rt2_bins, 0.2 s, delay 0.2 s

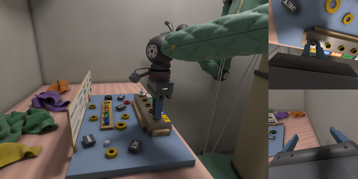R 595 -126 300, 93 -6 -37, 7 -94 34, 110. L 556 469 85, 0 0 -100, 29 -96 0, 19. Camera 577 941 322, 11 -94 -31, -99 -12 1

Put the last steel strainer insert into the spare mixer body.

0 128 128 128 128 128 128 0 130 129 131 128 128 126 192
